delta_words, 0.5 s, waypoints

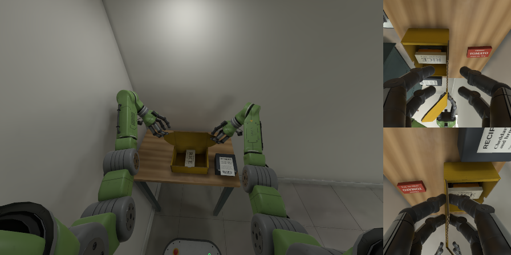R 135 575 495, -59 81 2, -6 -1 -100, 0, tips 18 -6 146, 18 6 146, -18 4 146, -18 -8 145. L -153 527 515, 59 81 -5, 7 1 100, 38, tips 19 27 147, 18 -27 147, -18 -26 147, -18 27 147. Base. Camera 1608, 0 70 72, 100 0 0

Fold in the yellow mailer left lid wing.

R right 0t500523486i500469479m500465474r500529483 L right 5 down 31 near 2 ccw 1 close 23t500487500i500512500m500510500r500490500
